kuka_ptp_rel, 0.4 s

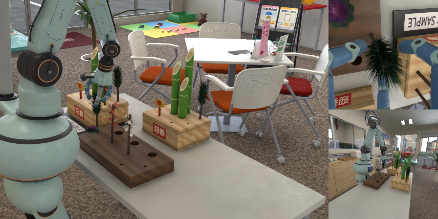R joints -6 15 142 31 29 -82, 265 94 209, -14 25 -96, 52 84 14, 51, tips 0 -33 146, 28 16 146, -30 17 146. Torso joints 317. Base. Camera -543 -1326 862, 59 71 -39, 78 -63 4

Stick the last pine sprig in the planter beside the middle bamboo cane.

PTP_REL {A1 0.04, A2 -7.20, A3 -1.21, A4 -5.54, A5 7.53, A6 6.27}
GRIP(36.3)
